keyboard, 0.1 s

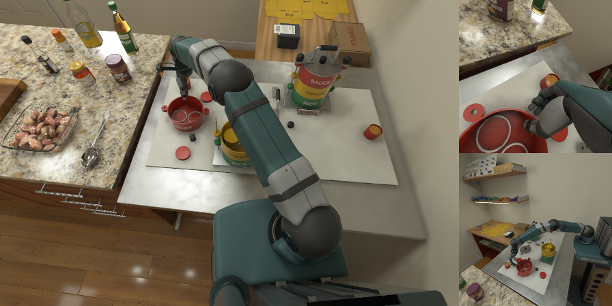R -194 699 645, 1 89 -45, -17 45 88, 20, tips 15 30 124, 24 64 125, 6 64 125. Base. Head -4 62. Camera 764, 0 88 47, 100 0 0

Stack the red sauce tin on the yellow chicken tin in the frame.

> f1 s1 x9
